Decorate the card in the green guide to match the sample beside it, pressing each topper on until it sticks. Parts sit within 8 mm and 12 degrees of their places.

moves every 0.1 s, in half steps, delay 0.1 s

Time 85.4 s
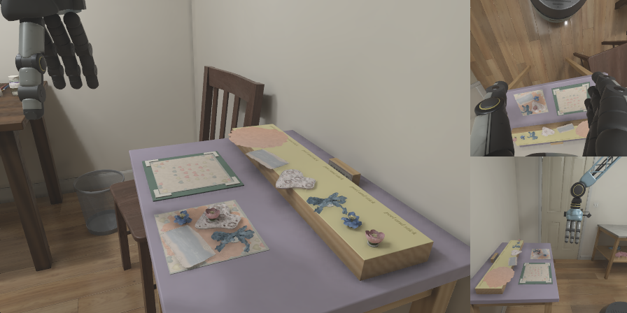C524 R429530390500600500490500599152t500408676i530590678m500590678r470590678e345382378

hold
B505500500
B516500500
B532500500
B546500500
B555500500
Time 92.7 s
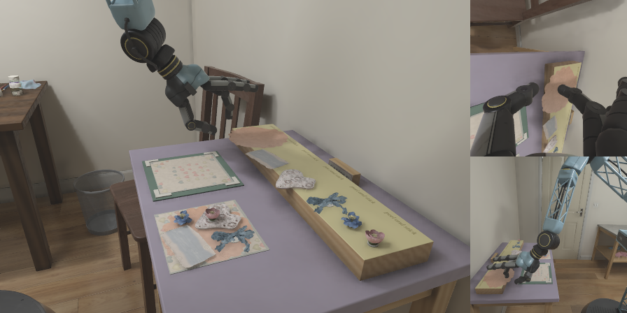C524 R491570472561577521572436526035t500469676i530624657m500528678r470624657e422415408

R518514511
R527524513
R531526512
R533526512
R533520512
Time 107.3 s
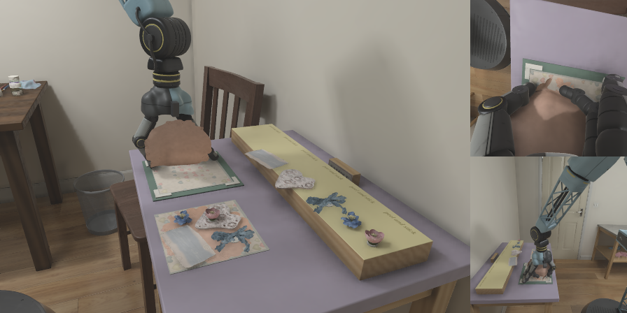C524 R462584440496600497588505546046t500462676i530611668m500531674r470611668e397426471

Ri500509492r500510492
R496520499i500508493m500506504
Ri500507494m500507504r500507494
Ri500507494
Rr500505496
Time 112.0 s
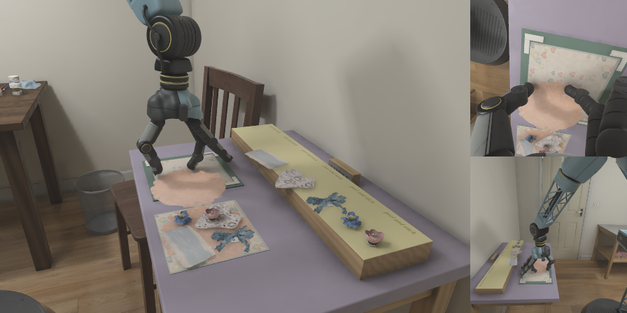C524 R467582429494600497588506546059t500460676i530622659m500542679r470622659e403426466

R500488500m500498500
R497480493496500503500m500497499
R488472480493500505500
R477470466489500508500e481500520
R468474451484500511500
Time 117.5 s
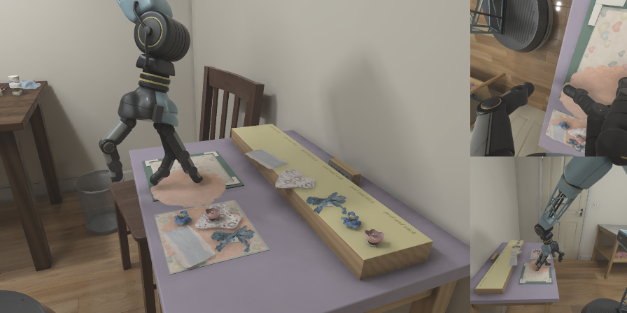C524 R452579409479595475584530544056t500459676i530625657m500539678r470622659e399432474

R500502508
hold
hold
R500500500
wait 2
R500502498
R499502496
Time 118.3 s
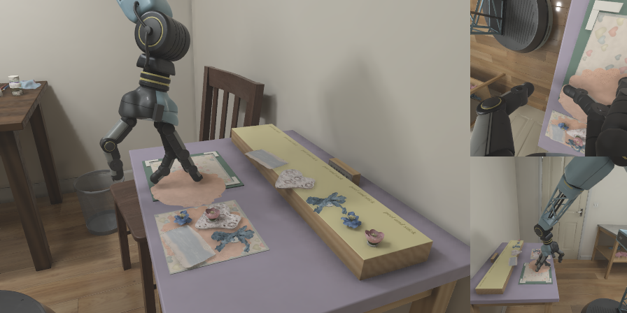C524 R452579410479595475584530544056t500459676i530625657m500539678r470622659e399433475

R500502492
R502500487i500499501
R503500483
R501500484i500498502
R502502487
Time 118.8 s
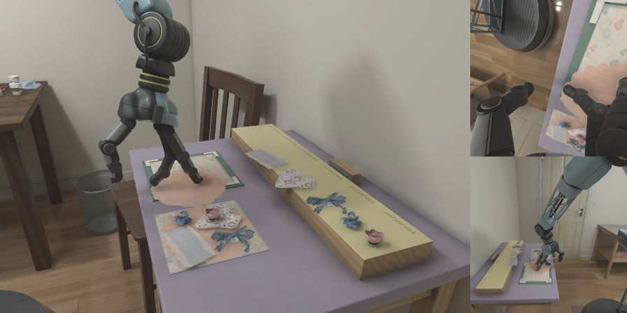C524 R452579407479595475584530544056t500459676i530626656m500539678r470622659e401432473

R502502489
hold
R499500496i500499501
hold
Ri500497502
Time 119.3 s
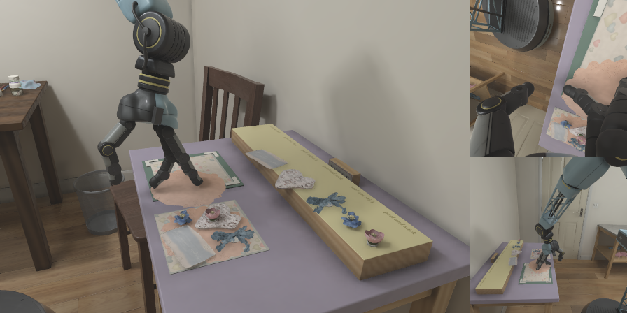C524 R452579406479595476584530545056t500459676i530626656m500539678r470622659e401432473

hold
hold
R500494500
R500486500t500502500i500499501m500498500r500502498
R500482500t500505500m500495500
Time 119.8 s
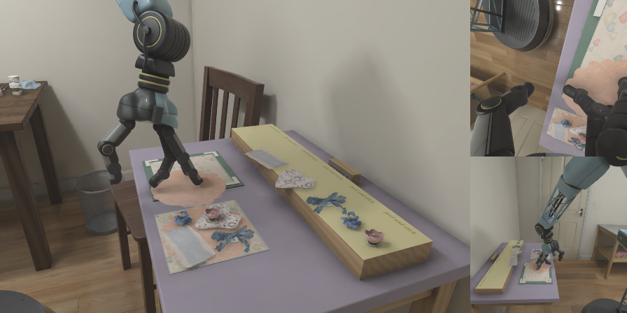C524 R452578406479595475584530544056t500460676i530624657m500539678r470622659e401431473

R500482500500498500500i500501500
R502480500502492498500t500505500m500495500
R504474497505484493500t500505500m500495500e483464485
R507472497508476490500t500502499i500499501m500496499e481448473
R511472496512472489500t500501500m500499500e486438458
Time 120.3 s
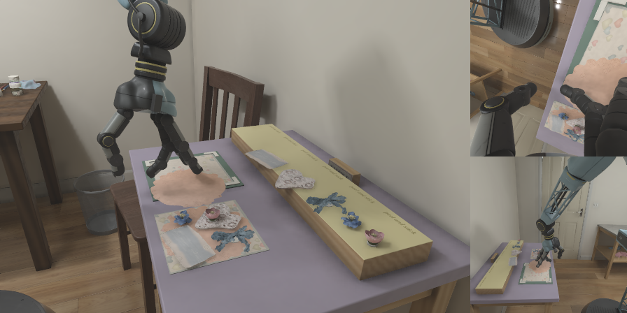C524 R453572405485596476580525554042t500466676i530625657m500531678r470621660e397423469

R517474495514470489500t500501500m500499500e493436444
R523478493514468489500t500504499i500499501m500495499r500502498
R525484493516468489500t500500501i500500499m500500501r500503497
R527488493516470489500t500503500i500499500m500496500r500502498
R529492490517470491500t500499501i500502498m500502501r500505496
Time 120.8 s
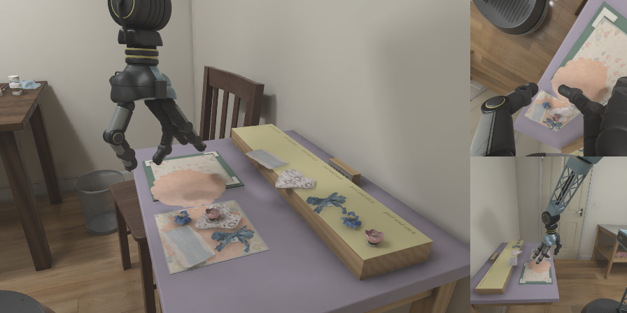C524 R460567404500599487563510577039t500467676i530621660m500529678r470620661e398408451

R529496492517468493500i500503497
R531502492517468493500t500499500i500503497
R533504490519468494500i500505496r500501499e529482407
R531506492519468494500i500503497
R531508492520468496500
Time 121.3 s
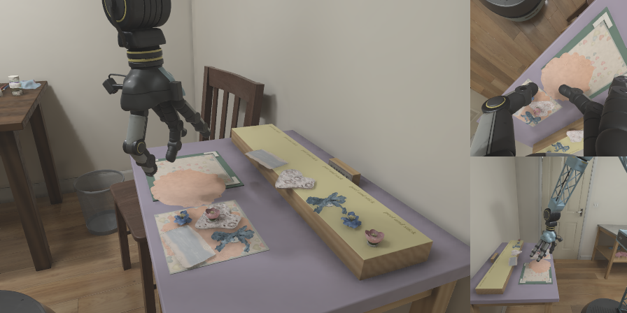C524 R468567402507600504538494592040t500467676i530621660m500530678r470625657e405402428

R529512492520468496500i500505496
R529516490520468498500i500505496
R527518493520470500500
R525520493518470500500
R523524493518468500500
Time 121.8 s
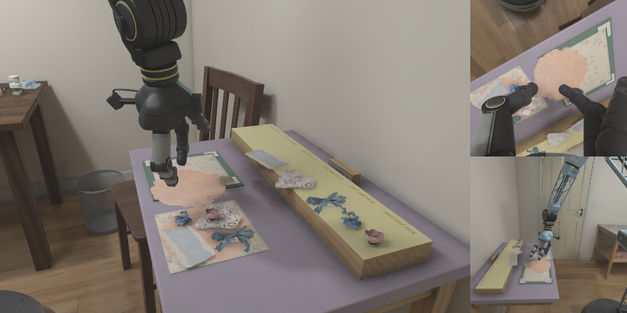C524 R475571401504598522510478597040t500467676i530624657m500530678r470625657e414406408

R519526494519468502500e540538445
R515526495517472503500e536538456
R509524496513478502500e530534466
R504518499508488500500e520522478
R500512498
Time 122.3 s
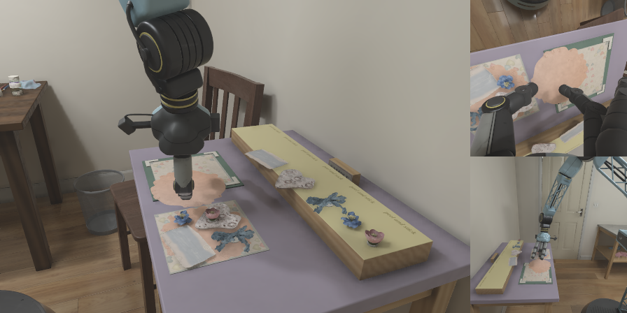C524 R478577400496594534489466593040t500467676i530625657m500530678r470625657e423414397

R500506500
hold
hold
R500500500
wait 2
R500508498
R501514496
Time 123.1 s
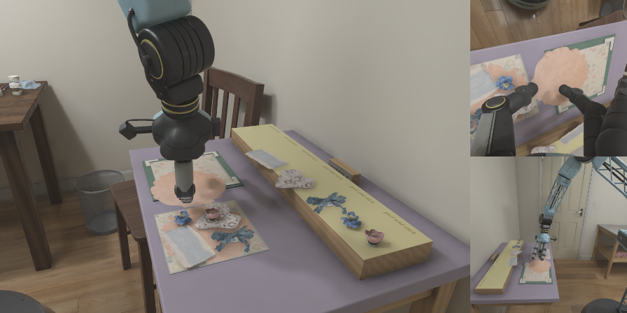C524 R478579400496594534489466593040t500467676i530625657m500530678r470625657e423415397

R502518498
R500514500
R500510500
R500508500
hold
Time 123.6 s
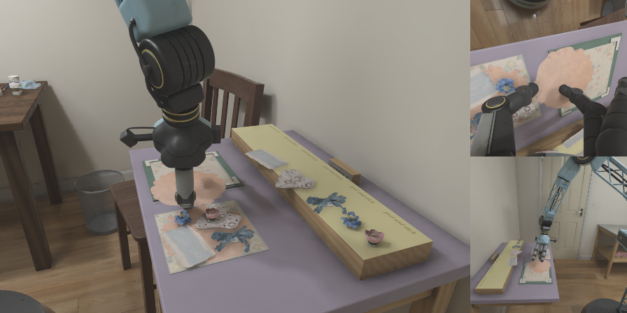C524 R479582399497594534489466594038t500469675i530625657m500530678r470625657e425417396

R499508504t500498501
R497506507
R498506511t500497502
R498506513t500496502
R498506513
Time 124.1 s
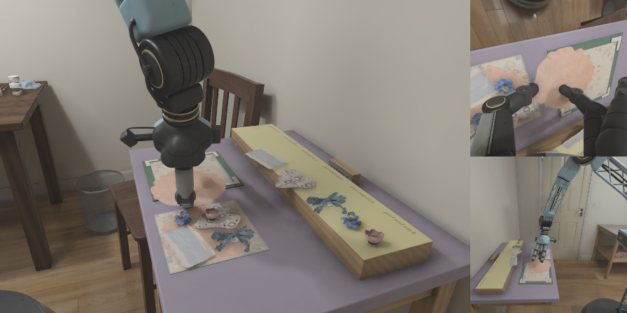C524 R479582400497594533489467594038t500469676i530625657m500530678r470625657e425417397

R498504511
R498506513t500497501
R497506515
R497506517502500502500
hold
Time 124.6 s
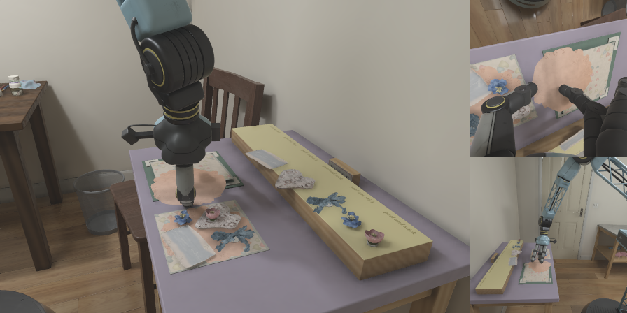C524 R478582403497594533489467594042t500465676i530625657m500530678r470625657e424417398

hold
Rt500500501
Rt500501501
hold
Rt500501500
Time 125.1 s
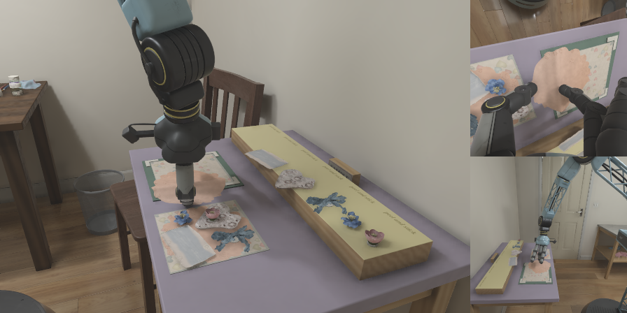C524 R478582403497594533490467594041t500466676i530625657m500530678r470625657e424417398

hold
hold
hold
hold
R499506504498500500500
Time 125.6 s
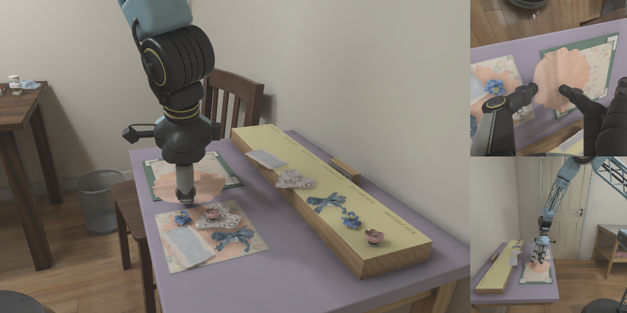C524 R478582403496594533490467594040t500467676i530625657m500530678r470625657e424417398

R499508506492500500500
R499508506490500500500
R499508506490500500500
R499508504492498500500
R499508504491498498500
